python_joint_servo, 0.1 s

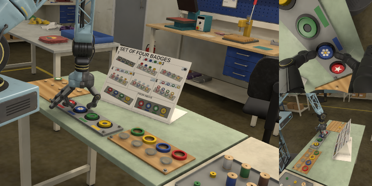R joints 9 45 20 119 -38 23 -86, 613 74 22, 0 0 -100, -60 80 0, 52, tips 0 -39 161, 30 125 157, 0 37 163, -30 124 157. Torso joints 606. Camera -482 -787 615, 83 43 -34, 49 -87 9
arm.servo_j([0.157, 0.789, 0.347, 2.070, -0.671, 0.394, -1.494])
arm.gripper.move(0.052)
arm.move_thumb(0.000, -0.039, 0.161)
arm.move_index(0.030, 0.125, 0.157)
arm.move_middle(0.000, 0.037, 0.163)
arm.move_ring(-0.030, 0.124, 0.157)
torso.move(0.606)

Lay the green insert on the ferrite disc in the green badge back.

arm.servo_j([0.161, 0.774, 0.366, 2.066, -0.658, 0.417, -1.497])
arm.gripper.move(0.048)
arm.move_thumb(0.000, -0.037, 0.159)
arm.move_index(0.030, 0.124, 0.157)
arm.move_middle(0.000, 0.035, 0.161)
